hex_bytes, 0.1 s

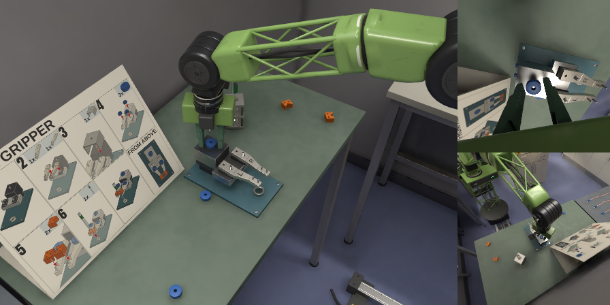R -52 750 727, 0 100 0, 99 0 -13, 34. Base. Camera 844, -1 73 68, 100 1 0

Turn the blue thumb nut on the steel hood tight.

8008008007FF800610AB2800800800
